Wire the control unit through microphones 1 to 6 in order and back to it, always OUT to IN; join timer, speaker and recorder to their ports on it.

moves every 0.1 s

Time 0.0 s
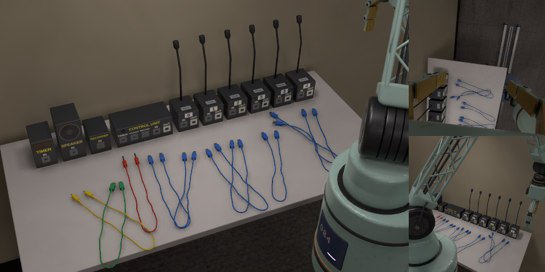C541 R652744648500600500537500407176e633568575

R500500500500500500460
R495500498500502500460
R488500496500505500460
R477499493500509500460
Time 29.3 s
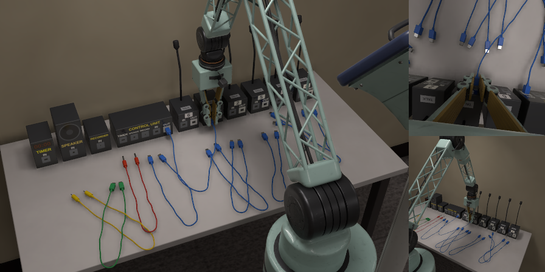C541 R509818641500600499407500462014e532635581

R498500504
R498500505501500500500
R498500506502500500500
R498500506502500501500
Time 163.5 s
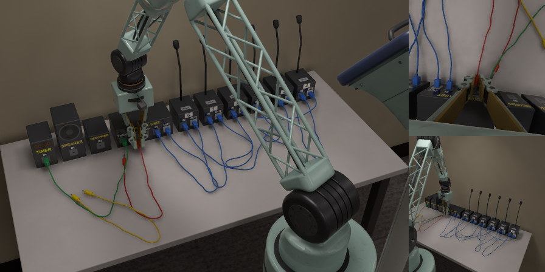C541 R444819610500600500407500462012e492639559

R498500506
R498500505
R498500505
R497500506
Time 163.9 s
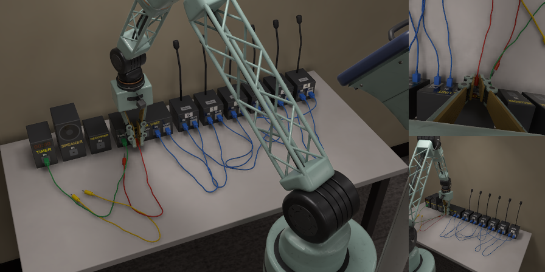C541 R443819612500600500407500462012e492640560

R497500506
R498500505
R498500505
R497500506
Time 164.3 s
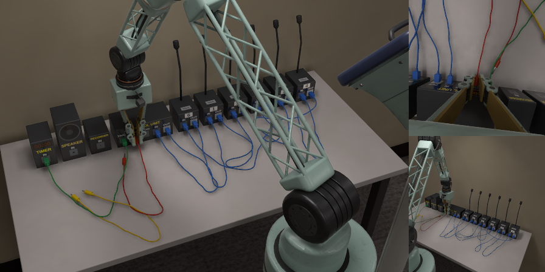C541 R442819614500600500407500462012e492641561

R497500507
R497500507501500501500
R497500506502500501500
R497500507
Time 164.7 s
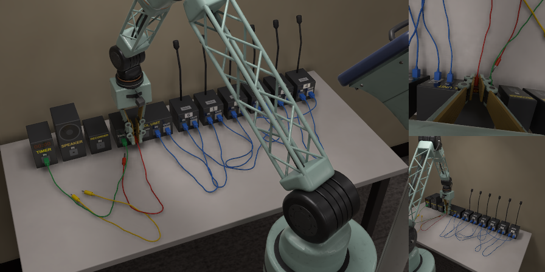C541 R442819615500600500407500462012e492641562

R497500508502500501500
hold
hold
hold
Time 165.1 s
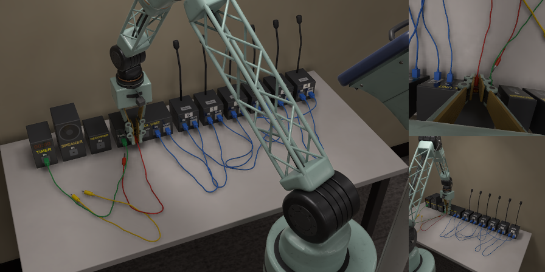C541 R442819615500600500407500462012e492641562

R497500507
R498500503502500501500
R500500500501500501500
R500500499
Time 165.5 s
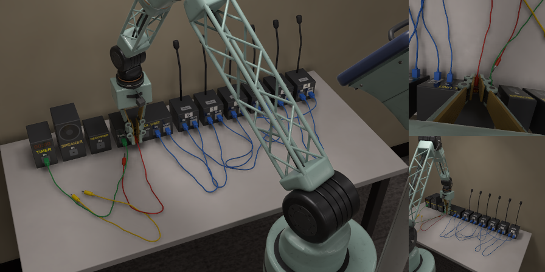C541 R442819615499600500408499462012e492641562

R500500500500500500500
R500500500500500499500
hold
hold
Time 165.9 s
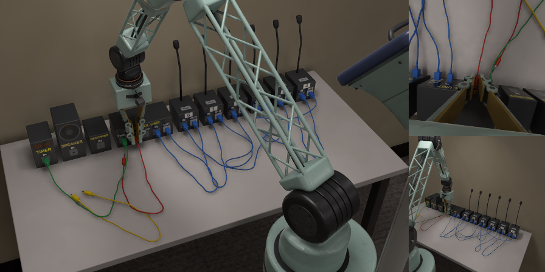C541 R442819615500600501408500462012e492641562

R500500499500500500519
hold
hold
hold
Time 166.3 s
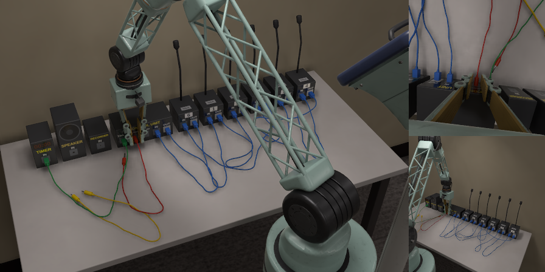C541 R442819615500600500408500462031e491641561

hold
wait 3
R501492499
R501485496500501500488
R497479488500507500500
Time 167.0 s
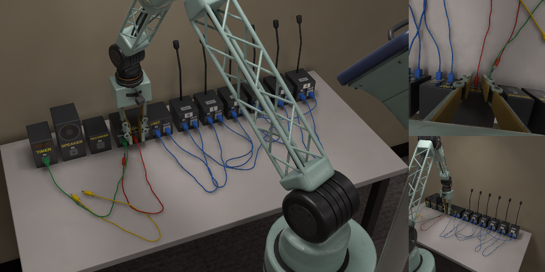C541 R442816614500600500407500462030e493639560

R490482481500514500500
R484489474500518500500
R481497473499518500500
R482503476499515500500
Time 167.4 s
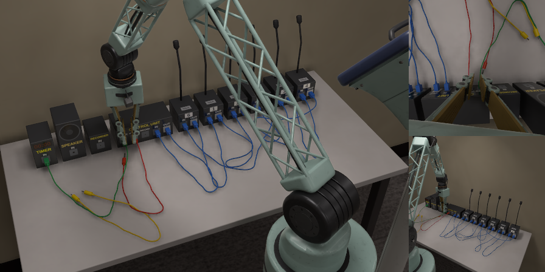C541 R436811604500600501401500484019e491635552

R486503483499511500500
R492501490
hold
R500500500499500500500
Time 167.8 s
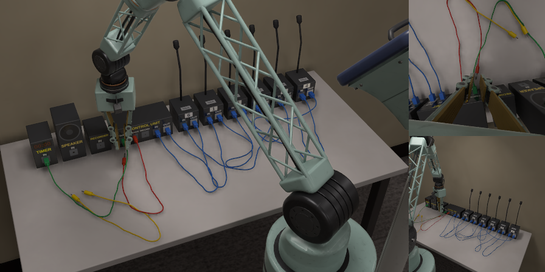C541 R432811600500600501400500494019e488635550

hold
hold
hold
hold
R497500494
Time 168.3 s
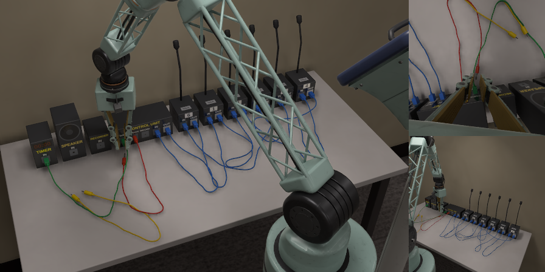C541 R432811600500600500400500494019e488635550

R493502487
R490509483
R490517483
R494523489
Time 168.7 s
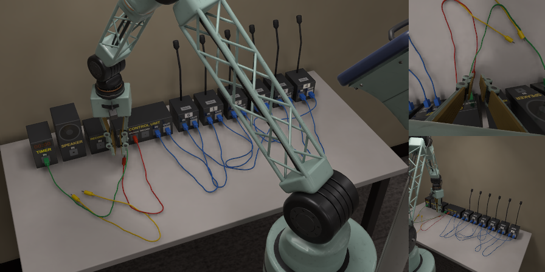C541 R429815594501600500400501494019e484637548

R499522495500499501500
R504516500
R508510501
R510504501
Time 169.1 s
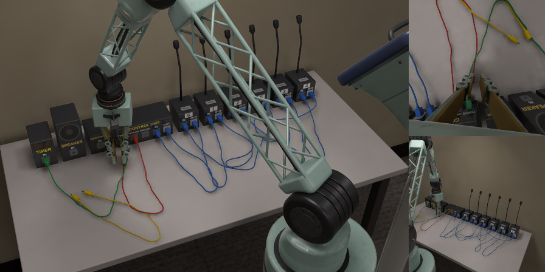C541 R430822593500600500400500493019e482640550

R511501501
R508499500
R503500501
R500503500
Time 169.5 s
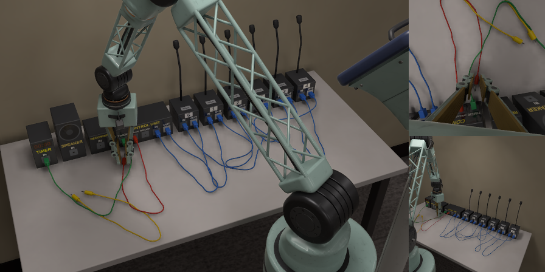C541 R433822593499600500400499493019e484639551

R500506500
R500507500
R500506500
hold
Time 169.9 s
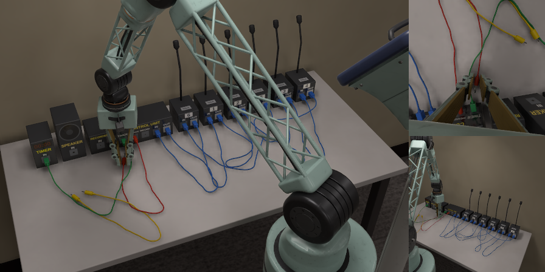C541 R433825593500600500400500493019e482641552

hold
hold
R500500500500500500481
hold
hold
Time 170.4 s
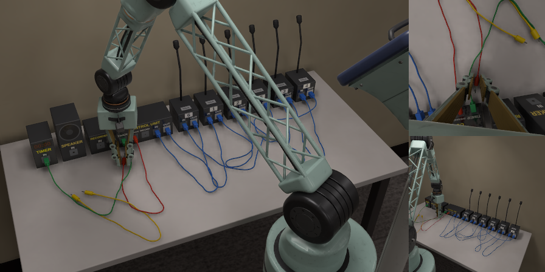C541 R433825593500600500400500493015e482641552

hold
hold
hold
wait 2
R500500500500500500510
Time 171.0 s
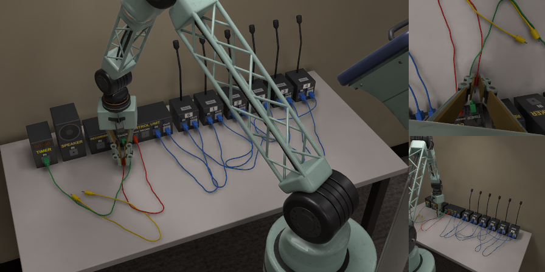C541 R433825593500600500400500493012e482641552

hold
hold
hold
hold
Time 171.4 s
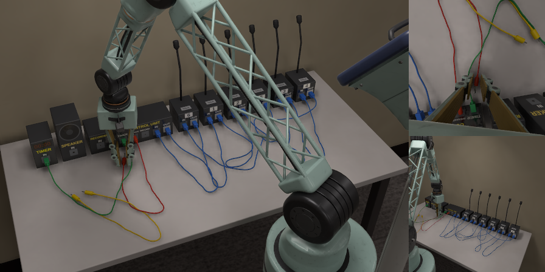C541 R433825593500600500400500493022e482641552

hold
R500495500
R500488499
R500478500
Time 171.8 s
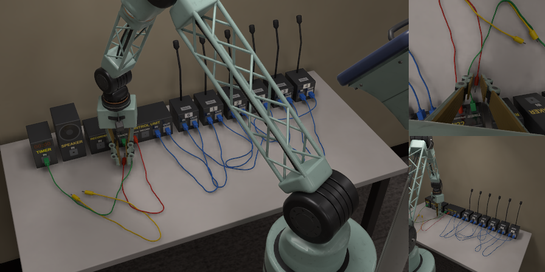C541 R433823593500600500400500493022e483640551

R500473502500500500497
R500474508
R499478515
R499488517
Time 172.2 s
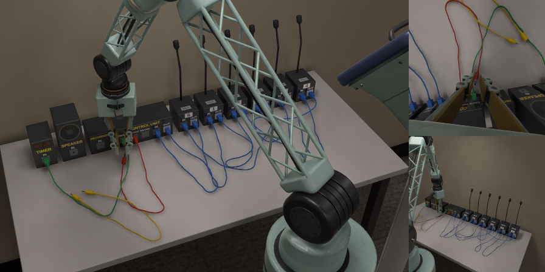C541 R433812596499600500400499493019e488634548

R499496514
R498501508
hold
hold
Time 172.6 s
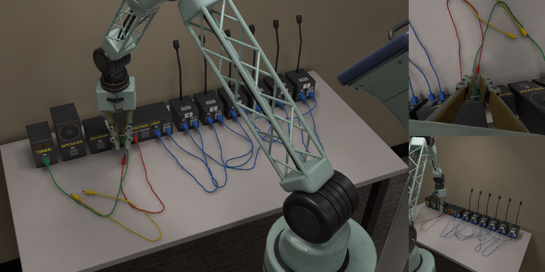C541 R433811600500600500400500493019e488635550

hold
hold
hold
hold
R497500493500502500500
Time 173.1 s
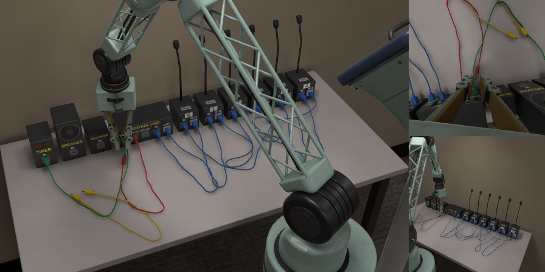C541 R432811600500600500400500494019e488635550

R494502487500503500500
R493513484500504500500
R495524487500505500500
R498527492500504500500
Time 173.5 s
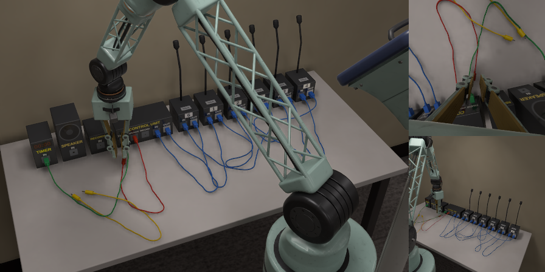C541 R430818594500600500400500500019e484637549

R500520497500502500500
R506512500
R509506500
R508500500
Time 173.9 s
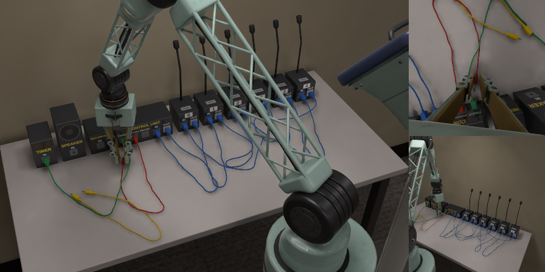C541 R432822593500600500400500501019e483640551

hold
R500503500
R500506500
R500507500
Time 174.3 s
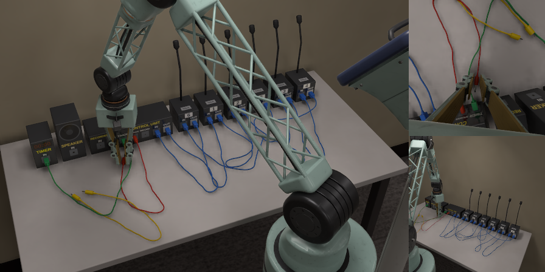C541 R433824593500600500400500501019e483640551

R500505500
R499503500
hold
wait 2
R500500500500500500481
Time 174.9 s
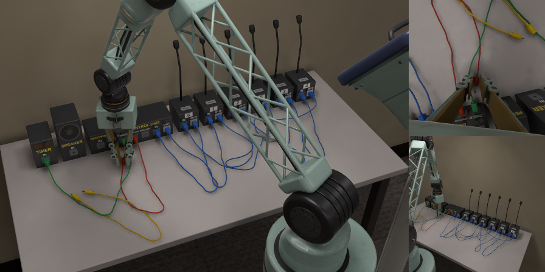C541 R433825593500600500400500501019e482641552

hold
hold
hold
hold
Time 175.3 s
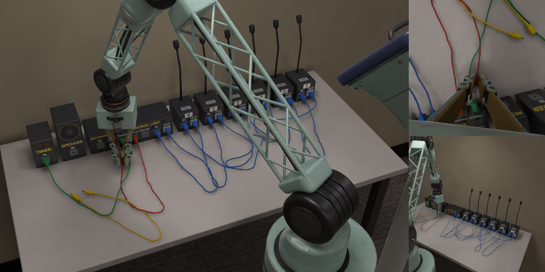C541 R433825593500600500400500501012e482641552

hold
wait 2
R500492500
R498482500500499500500
R491471498500494500500
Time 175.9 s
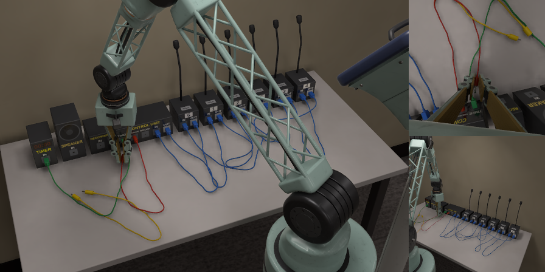C541 R432820593500600500400500499012e483639550

R480469495500490500500
R464477491499487499500
R452489488500486499500
R445499487500486500500
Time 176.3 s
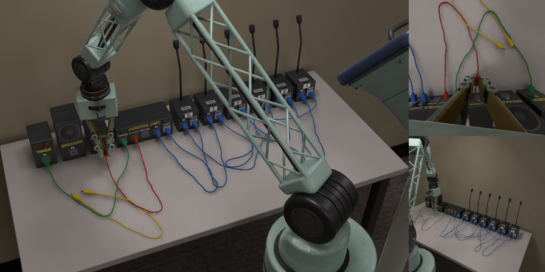C541 R416812590501600500402501481012e480638544

R444502487500486501500
R449506489500486502500
R456511493500488502500
R471515499500492502500
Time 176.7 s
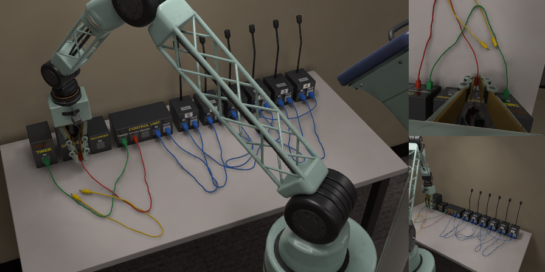C541 R397814586502600500407502464012e468647541

R485517503
R495513503
hold
hold
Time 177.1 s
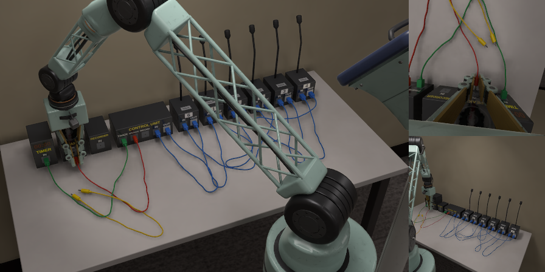C541 R395818587500600500407500462012e465651542

hold
hold
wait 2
R500500501
R499500503
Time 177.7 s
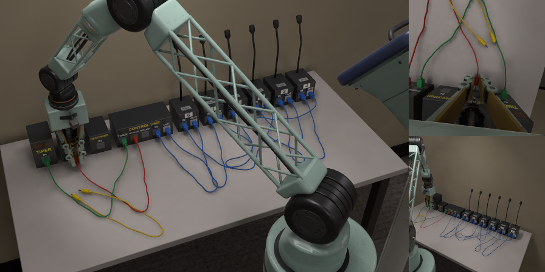C541 R395818587500600500407500462012e465651542

R499500505500500501500
R498500505
R498500505
R498500505
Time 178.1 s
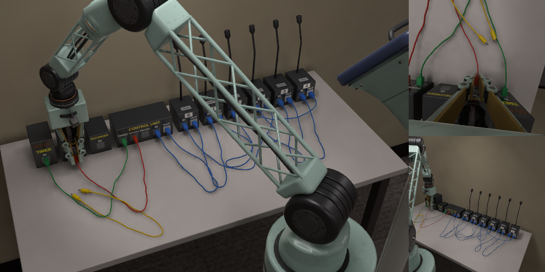C541 R394818589500600500407500462012e465651543

R498500505
R498500505
R498500506
R498500506
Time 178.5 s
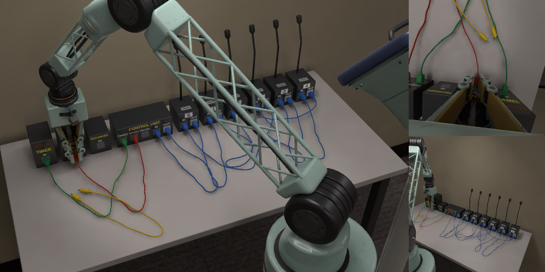C541 R393818591500600500407500462012e465652545

R497500506
R498500506
R498500506
R498500506
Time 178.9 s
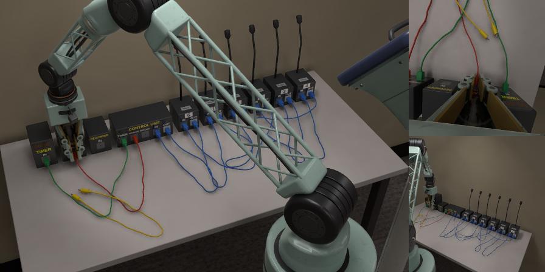C541 R392818593500600500407500462012e465653546

R497500507
R497500507
R497500507502500501500
R497501507
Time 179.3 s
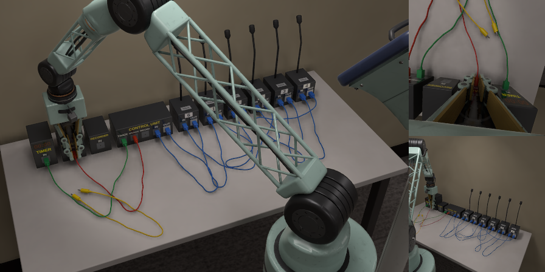C541 R392818594500600500407500462012e464654546

R497501508
hold
hold
R498500503501500500500
